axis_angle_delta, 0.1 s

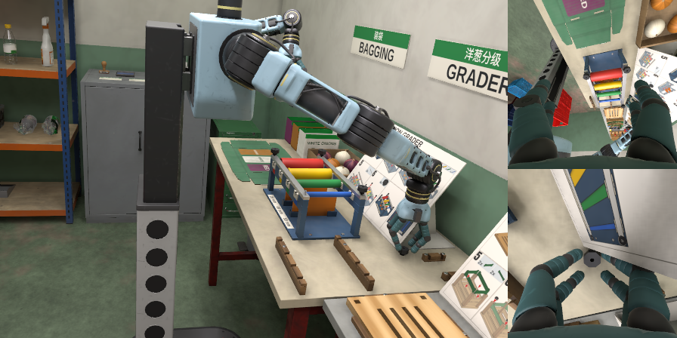R 555 -197 36, -1 0 -100, 95 -32 -1, 25, tips 19 -21 131, 19 20 131, -19 20 131, -19 -20 131. L 334 369 360, -8 -38 -92, 98 -21 0, 112, tips 19 66 131, 19 -66 131, -19 -66 131, -19 66 131. Base. Camera -127 -1169 620, 22 91 -35, 98 -20 10

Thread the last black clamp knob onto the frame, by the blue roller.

right position: 0.0 0.0 -1.4; rotation: -0.36 -0.11 0.93 0.2; gripper: 2.4; index: 0.0 0.0 0.0; middle: 0.0 0.0 0.0; ring: 0.0 0.0 0.0
left position: 0.0 0.0 0.0
base: 0.0 0.0 0.0
